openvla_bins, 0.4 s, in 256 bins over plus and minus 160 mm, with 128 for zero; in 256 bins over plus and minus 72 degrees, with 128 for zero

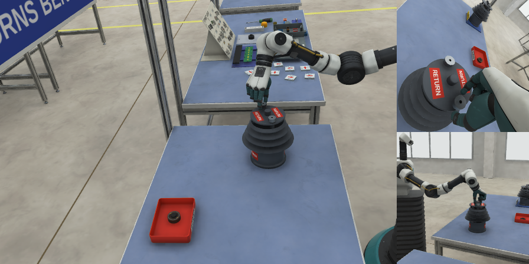R 243 -109 1363, 12 82 56, -48 54 -69, 23, tips 15 20 125, 15 73 126, 7 43 74, -10 40 66, -21 39 59. Base. Camera 923, -12 -82 -56

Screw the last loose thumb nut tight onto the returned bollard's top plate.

129 128 128 128 128 128 57 128 130 128 128 126 128 128 128 128 128 128 128 128 128 128 128 128 128
